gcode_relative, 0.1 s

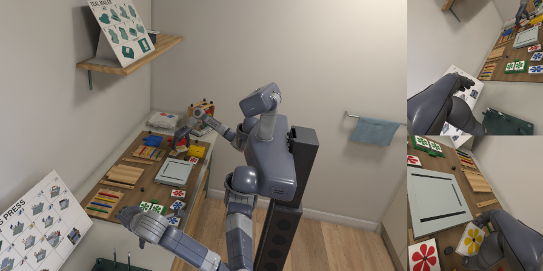R 466 -463 91, 0 2 -100, 77 64 1, 65, tips 15 7 124, 24 87 125, 6 87 125, -10 42 56, -22 42 51. L 402 379 277, 18 -18 -97, -68 68 -26, 96, tips 15 12 123, 21 -106 124, 4 -106 125, -13 -107 122, -28 -104 102. Base. Camera 114 1020 1024, 13 -87 -48, -98 -20 9

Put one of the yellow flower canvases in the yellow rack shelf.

T1 G91 G1 X-11.4 Y-21.3 Z-3.0 A-0.1 B0.2 C-5.5 S50.7
